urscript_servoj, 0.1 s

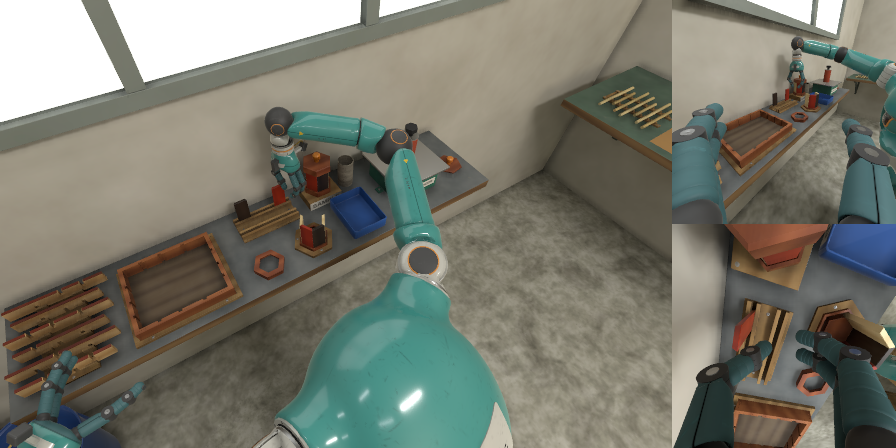R joints 126 77 -77 85 -75 100 38, 565 -290 132, -3 1 -100, -100 -1 3, 26, tips 0 -22 146, 12 21 147, -12 21 146. L joints 34 57 50 109 -48 84 -128, 421 333 250, 34 -94 -7, -94 -34 -4, 126, tips 0 75 145, 12 -74 147, -12 -74 147. Torso joints 327. Base. Camera -31 224 937, 39 -48 -78, -78 -63 0
servoj([2.1959, 1.3373, -1.3512, 1.4894, -1.3021, 1.7415, 0.6632]) # right
rq_move(203) # right
set_thumb([0.000, -0.022, 0.146]) # right
set_index([0.012, 0.021, 0.147]) # right
set_middle([-0.012, 0.021, 0.146]) # right
servoj([0.5911, 0.9963, 0.8717, 1.9010, -0.8443, 1.4708, -2.2427]) # left
rq_move(0) # left
set_thumb([0.000, 0.075, 0.145]) # left
set_index([0.012, -0.074, 0.147]) # left
set_middle([-0.012, -0.074, 0.147]) # left
set_torso([0.327])
set_base([0.000, 0.000, 0.0000])

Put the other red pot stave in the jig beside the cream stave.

servoj([2.1972, 1.2341, -1.3723, 1.2843, -1.3544, 1.7244, 0.8138]) # right
set_middle([-0.012, 0.022, 0.146]) # right
set_base([0.000, 0.000, -0.0001])
